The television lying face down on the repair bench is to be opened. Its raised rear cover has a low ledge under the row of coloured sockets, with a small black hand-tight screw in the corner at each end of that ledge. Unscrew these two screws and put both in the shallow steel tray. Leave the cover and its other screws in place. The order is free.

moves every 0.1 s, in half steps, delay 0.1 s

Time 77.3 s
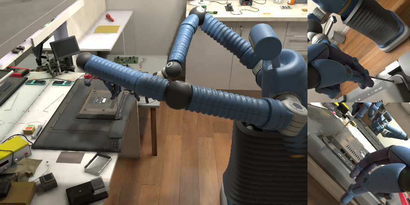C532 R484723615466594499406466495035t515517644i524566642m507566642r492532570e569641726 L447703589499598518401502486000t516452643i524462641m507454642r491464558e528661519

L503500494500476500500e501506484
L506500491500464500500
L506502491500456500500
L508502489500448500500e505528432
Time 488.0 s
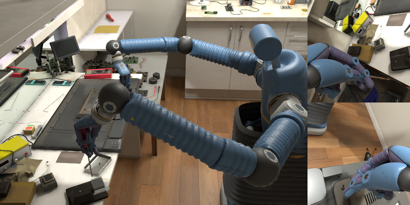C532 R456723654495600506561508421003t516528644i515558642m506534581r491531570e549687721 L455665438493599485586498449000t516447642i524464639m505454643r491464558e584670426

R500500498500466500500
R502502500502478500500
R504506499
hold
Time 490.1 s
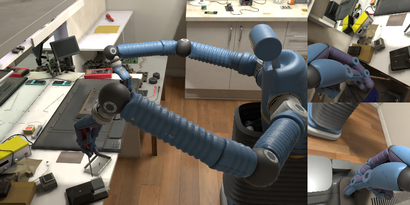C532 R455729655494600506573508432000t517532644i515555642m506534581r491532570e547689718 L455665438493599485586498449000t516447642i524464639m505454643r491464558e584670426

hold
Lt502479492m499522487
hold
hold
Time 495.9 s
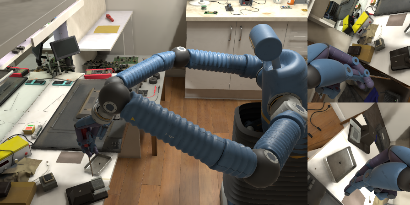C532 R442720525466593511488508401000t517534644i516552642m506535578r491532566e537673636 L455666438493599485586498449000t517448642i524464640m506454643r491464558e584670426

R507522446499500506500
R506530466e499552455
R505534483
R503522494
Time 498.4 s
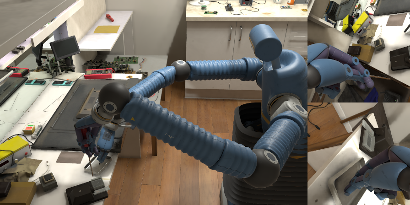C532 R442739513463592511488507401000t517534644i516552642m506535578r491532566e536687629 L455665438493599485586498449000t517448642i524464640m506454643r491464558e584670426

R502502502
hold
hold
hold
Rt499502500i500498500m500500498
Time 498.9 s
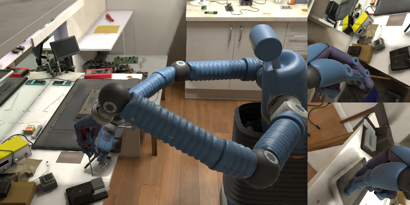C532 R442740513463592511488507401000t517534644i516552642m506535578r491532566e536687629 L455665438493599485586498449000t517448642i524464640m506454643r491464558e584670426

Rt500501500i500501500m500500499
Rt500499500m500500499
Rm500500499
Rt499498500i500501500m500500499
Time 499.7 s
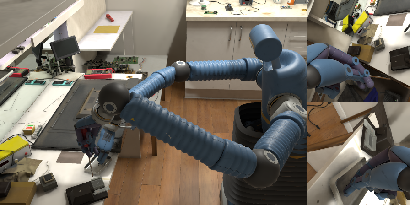C532 R442740513463592511488507401000t517531645i516556642m506534579r491532566e536687629 L455665438493599485586498449000t517448642i524464640m506454643r491464558e584670426

Ri499500500m500500501
Rr500500502
Rr500500501
Rr500500501
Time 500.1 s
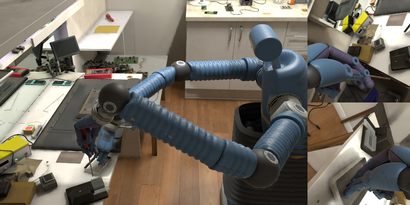C532 R442740513463592511488507401001t517529644i515556642m506534580r491531570e536687629 L455665438493599485586498449000t517448642i524464640m506454643r491464558e584670426

Rt498499500
R504492501
R504488501m500500501
R504478503t499499499e505498481
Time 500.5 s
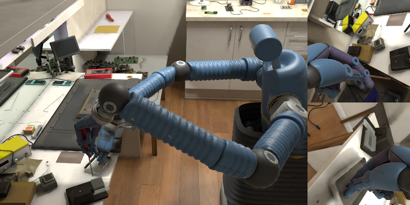C532 R442739513463592511488507401001t516529644i515556642m506534580r491531570e536687629 L455665438493599485586498449000t517448642i524464640m506454643r491464558e584670426

R504466503m500501501e506492479
R504454503t499498499e508488479
R504444503
R502438502
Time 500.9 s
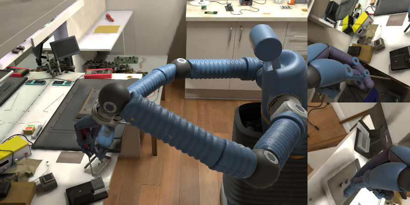C532 R442731513463592511488507401000t517531644i515556642m506534581r491531570e537682629 L455665438493599485586498449000t517448642i524464640m506454643r491464558e584670426

R504444503
R504458501
R504476501
hold
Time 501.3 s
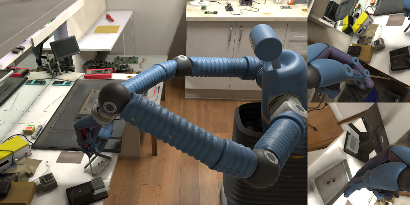C532 R442723513463592511488507401000t517531644i515556642m506534581r491531570e537679628 L455665438493599485586498449000t517448642i524464640m506454643r491464558e584670426

hold
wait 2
R509476534496494510500e493496543
R513456567493486517500e486484599
R514444589490484523500e487484628
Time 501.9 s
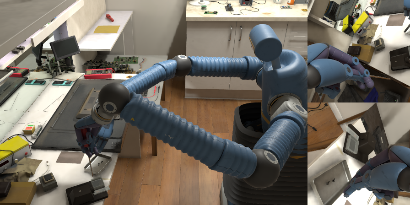C532 R442721517459591509490505401000t517531644i515556642m506534581r491531570e536676639 L455666438493599485586498449000t517448642i524464640m506454643r491464558e584670426

R518448586488484522500e491494618 L503492505
R517452582488484520500e497504613
R515452580490484521500e503508606 L500498500
R515452580490484521500e506512600
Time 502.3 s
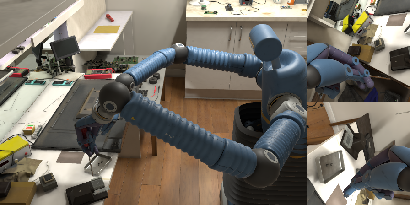C532 R444710533445583496502497400000t517531644i515556642m506534581r491531570e535673666 L455665438493599484586498449000t517448642i524464640m506454643r491464558e584670426

R515452582490484521500e510516599 L503494507
R514456584488484520500e512522597 L501494543
R514458584488484520500 L497494581
R514462584490484521500 L493498602e477496516
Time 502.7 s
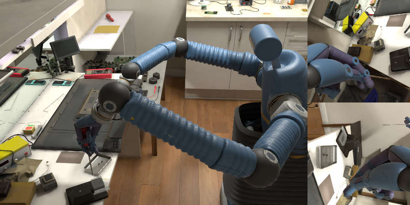C532 R447701549434573484514491401000t517531644i515556642m506534581r491531570e539675689 L454665443493599485586498449000t517448642i524464640m506454643r491464558e583670427

R513462581490484521500 L493496604e477490518
R515464580490482523500 L495496603e474490520
R515468580490482523500 L495500601e470498521
R513470581490484521500 L493502600e470496523
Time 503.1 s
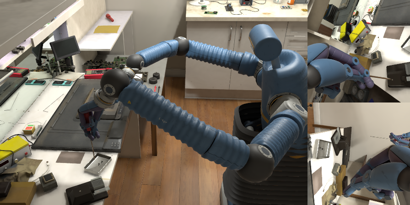C532 R449693565426560470528487405000t517531644i515556642m506534581r491531570e543684708 L452666464493599484586498449000t517448642i524464640m506454643r491464558e579668430

R511472581490484521500 L493502602t504478492e467492527
R513474581488484520500 L495504601e465492529
R513476581488484522500 L495504601e465492531
R511478581490484523500 L495504603e464492533
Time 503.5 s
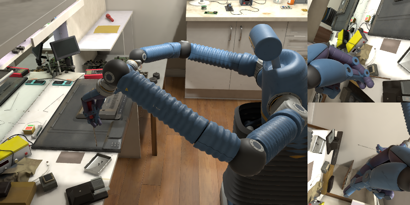C532 R450687581422546458540485410000t517531644i515556642m506534581r491531570e549698722 L450667485493599484586497449000t517448642i524464640m506454643r491464558e573665435

R511482579490484523500 L495506603502498500500e460494536
R511484579490484523500 L493508600e459494538
R511484579490484523500 L493508600e461490540
R511488579490484521500m500500501 L495510601e461490542
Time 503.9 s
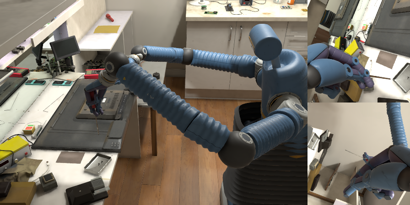C532 R452683597421530446553487416000t517531644i515556642m506534581r491531570e556714731 L449669506494599485586498450000t517448642i524464640m506454643r491464558e566663442

R511490579490484521500 L495510603e458492546
R509490581488484522500 L493510602e455494549
R509492581488484522500 L493510600e457490552
R509496579490484523500 L495512601
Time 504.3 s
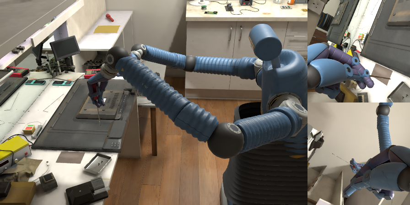C532 R454681613425513435564490424000t517531644i515556642m506534581r491531570e561729735 L447673527494599485586498450000t517448642i524464640m506454643r491464558e559660451

R510496577490484523500 L495514603
R510496577490484523500e517556497 L493516602e455494562
R507496578490484523500 L493518600500498502500e457490564
R509496579490484523500e506556479 L495516601e459494566
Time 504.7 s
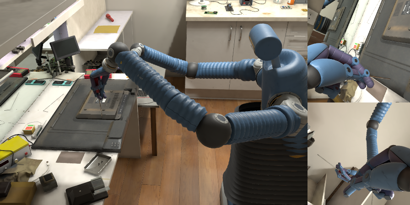C532 R456680629432497427573495432000t517531644i515556642m506534581r491531570e566740735 L444677548494599485586498450000t517448642i524464640m506454643r491464558e551658462

R508498572490484521500e497566459 L495518601e456500568
R505500543494490513500e494548463 L493520600e456500572
R502498514 L493520600e457502574
R502494498500500500500 L496520599e459502576
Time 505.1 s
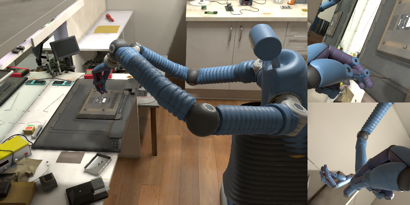C532 R457679641440485421579501439000t517531644i515556642m506534581r491531570e566749730 L443681569494599484587498450000t517448642i524464640m506454643r491464558e543657475

L496524599e461504579
L494526598e462504581
L493526600
L494526598500498500500
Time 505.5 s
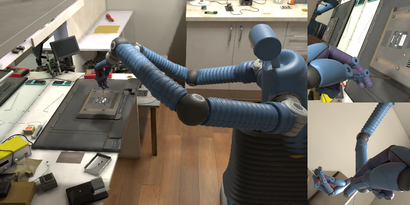C532 R457679641440485421579501439000t517531644i515556642m506534581r491531570e566749730 L441687590494599484587498450000t517448642i524464640m506454643r491464558e537656490

L495526592
L498526559e479516553
L501524520e488514522
L503520496e493512505
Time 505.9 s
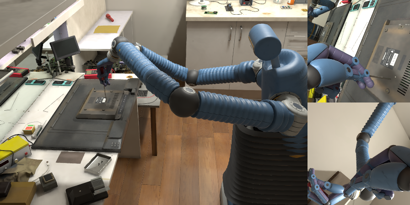C532 R457680641440485421579501439000t517531644i515556642m506534581r491531570e565749730 L439693605494598484587497451000t517448642i524464640m506454643r491464558e533658500

L503516494
R502498498 L502516498
L500514500
L502510498
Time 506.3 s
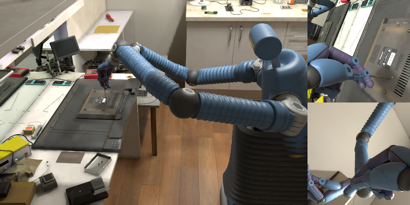C532 R458679641440485421579501439000t517531644i515556642m506534581r491531570e566749730 L439698605494599484587498451000t517448642i524464640m506454643r491464558e532659500

L503508496
hold
hold
hold
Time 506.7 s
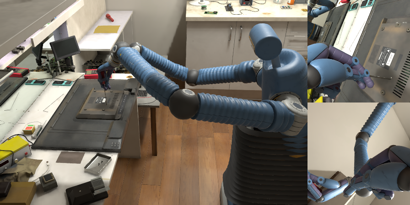C532 R458679641440485421579501439000t517531644i515556642m506534581r491531570e566749730 L440698605493599484587499451000t517448642i524464640m506454643r491464558e532660499

hold
hold
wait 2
R501496494
hold
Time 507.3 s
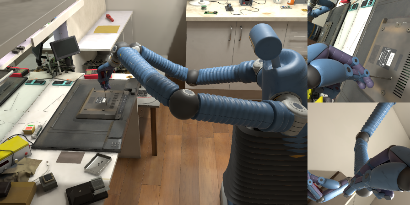C532 R457679640440485421579501439000t517531644i515556642m506534581r491531570e566749730 L439698605493599485587499451000t517448642i524464640m506454643r491464558e532660499

hold
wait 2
Rt498489500i500509502m499501507
Rt499478501i501524504m498507527
Rt499458498i504541502m498532552
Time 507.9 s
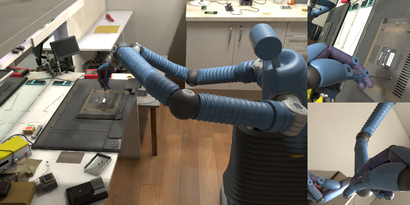C532 R457680640440485421579501439016t516520645i516568645m504535593r491531570e565749730 L439698605493599484587499451000t517448642i524464640m506454643r491464558e532660499

Rt500456495i504540498m501568551
Rt500468494i504525496m501565529
Rt500482495i505513497m500539506
Rm500515499 Lt503479491i495509496
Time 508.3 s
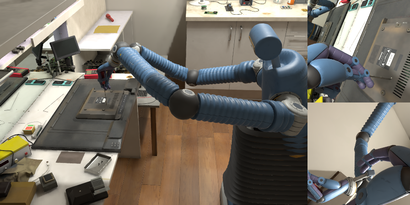C532 R457679640440485421579501439116t515476639i522609643m506606644r491531570e565749730 L439698605493599484587499451000t517448642i524464640m506454643r491464558e532660499

Rt500497499 Li495508497
Lt504478491i495508496
Rm501500499 Lt504476492i494509495m498521488
Li494511493
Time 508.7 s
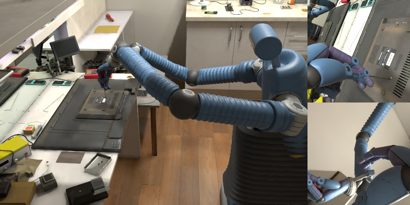C532 R457679640440485421579501439116t515473638i524611642m506611643r491531570e565749730 L439698605493599484587498451000t516450641i523461641m506454642r491464558e532660500

Lt506476492
Lt506476493i495513493
hold
hold
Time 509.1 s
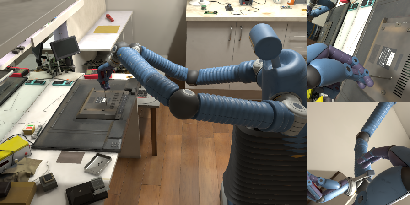C532 R457679640440485421579501439116t515473638i524611642m506611642r491531570e565749730 L439698605493599484587498451000t516448642i523461641m506453643r491464558e532660500

Lm498523486
R501496496
Re503482517
Re510458540
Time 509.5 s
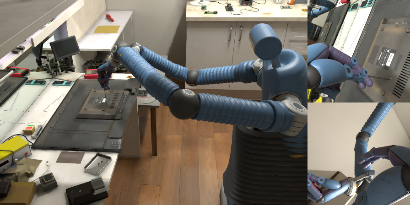C532 R457679640440485421579501439116t515473638i524611642m506611642r491531570e566747731 L440698606493599485587498451000t515448642i522460641m505453642r491464558e532660500

Re514442549
R502496498e515440545
Re513438541 Lt508477492i495514492m499522487
Re512440536
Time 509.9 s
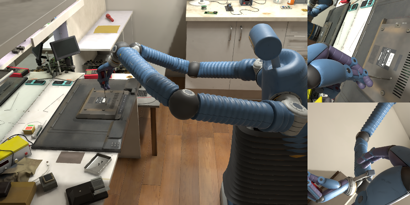C532 R457679640440485422579501439116t515473638i524611642m506611642r491531570e569735742 L439698605493599485587498451000t516448642i523461641m505453642r491464558e532660499

Re509440532
Re508440528
Re507442521
Re504458513
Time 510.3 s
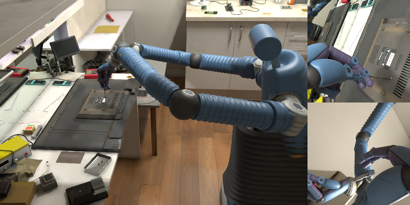C532 R457679640440485422579501439116t515473638i524611642m506611642r491531570e572722749 L439698605493599484587499451000t516448642i523461641m505453642r491464558e532660499

hold
R501500496
hold
hold
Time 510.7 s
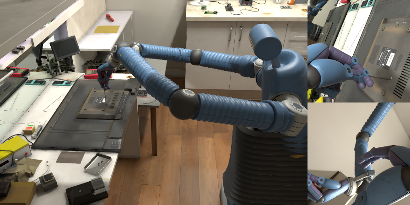C532 R457679640440485422579501439116t515473638i524611642m506611642r491531570e572719750 L439698606493599484587499451000t516448642i523461641m506453642r491464558e532660499

hold
R499502494t500506503i500499500m500499500 Lt506480494i495511495m499519490
R495506491t500510503i500495500m500496500e488522484 Lt503492498i498504498m500509496
R494510489t500512502i500492500m500492500e485528479 Lt500501500i500501500m500501500
R494510487t499510503i500491500m500490500e485528479 Li500500499m500500499
